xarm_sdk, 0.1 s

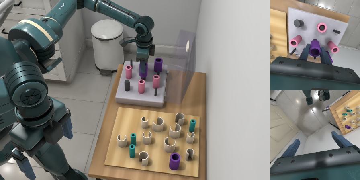R 404 -103 443, 0 0 -100, 0 100 0, 110. L 259 559 117, 0 0 -100, -38 92 0, 35. Base. Camera 765 -342 1040, -36 59 -72, 86 52 0
right.set_servo_cartesian([403.8, -103.4, 442.5, 180.0, 0.0, 179.9])
right.set_gripper_position(850)
left.set_servo_cartesian([259.3, 559.2, 117.2, 179.8, -0.1, -157.7])
left.set_gripper_position(269)
base.move(0.0, 0.0, 0.0)

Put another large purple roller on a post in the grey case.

right.set_servo_cartesian([404.0, -103.4, 442.5, 180.0, 0.0, 179.9])
left.set_servo_cartesian([258.8, 559.7, 95.7, 179.8, 0.0, -157.7])
left.set_gripper_position(194)
base.move(-0.2, 0.1, 0.0)
